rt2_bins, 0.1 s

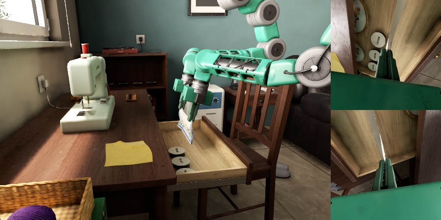R 235 -229 128, 24 0 -97, 97 0 24, 2. L 234 -53 126, 25 0 -97, -97 1 -25, 2. Base. Camera 451 789 436, -13 -95 -28, -99 14 -2

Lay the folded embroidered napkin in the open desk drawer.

0 128 128 128 128 128 128 255 128 128 128 128 128 128 254 128 128 128
